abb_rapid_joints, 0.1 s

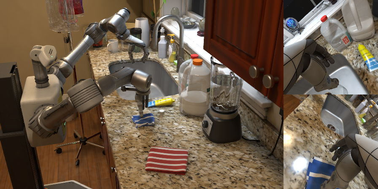R joints -50 142 70 116 140 -46 -26, 514 -157 968, -1 -3 -100, 26 97 -3, 77, tips 10 1 134, 25 106 136, 7 82 135, -11 96 131. L joints 112 60 -62 95 -92 95 -123, 563 101 1133, 2 0 -100, -100 6 -2, 40, tips 14 -23 134, 25 -79 135, 6 -79 135, -11 -79 131. Torso joints 514. Camera 236 -1498 1730, 19 88 -44, 97 -22 -3
T_ROB_R: MoveAbsJ [-49.8,141.6,70.1,115.5,140.0,-46.2,-26.0], vmax, fine, tool0;
T_ROB_R: g_MoveTo 76.6;
T_ROB_R: Set_thumb [10.5,0.9,133.9];
T_ROB_R: Set_index [24.9,105.8,135.6];
T_ROB_R: Set_middle [6.5,81.6,135.4];
T_ROB_R: Set_ring [-11.3,95.5,131.3];
T_ROB_L: MoveAbsJ [112.0,60.3,-62.1,94.6,-91.5,94.6,-123.2], vmax, fine, tool0;
T_ROB_L: g_MoveTo 40.5;
T_ROB_L: Set_thumb [14.0,-22.5,134.0];
T_ROB_L: Set_index [25.1,-79.2,134.9];
T_ROB_L: Set_middle [6.2,-79.2,135.0];
T_ROB_L: Set_ring [-11.2,-79.2,131.3];
Set_torso [514.0];

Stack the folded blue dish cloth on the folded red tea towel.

T_ROB_R: MoveAbsJ [-53.9,144.9,74.5,110.8,143.7,-50.0,-34.6], vmax, fine, tool0;
T_ROB_R: g_MoveTo 62.1;
T_ROB_R: Set_thumb [12.5,10.9,133.9];
T_ROB_R: Set_index [24.9,96.8,135.6];
T_ROB_R: Set_middle [6.5,77.6,135.4];
T_ROB_R: Set_ring [-11.3,85.5,131.3];
T_ROB_L: MoveAbsJ [112.0,60.4,-62.1,94.6,-91.5,94.6,-123.2], vmax, fine, tool0;
T_ROB_L: g_MoveTo 40.7;
T_ROB_L: Set_thumb [14.1,-22.0,133.5];
T_ROB_L: Set_index [24.4,-80.0,135.1];
T_ROB_L: Set_middle [6.9,-79.0,134.6];
T_ROB_L: Set_ring [-11.1,-78.6,131.8];
